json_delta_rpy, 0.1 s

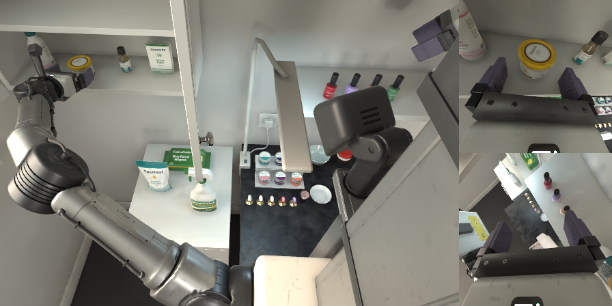R 558 -235 684, 17 62 -76, 91 -40 -12, 94. L 620 697 511, 96 -10 -25, -10 -99 0, 94. Camera -86 199 1059, 61 2 -79, 4 -100 1

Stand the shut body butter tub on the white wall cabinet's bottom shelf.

{"left": {"position": {"x": -18.4, "y": 2.5, "z": 1.0}}}
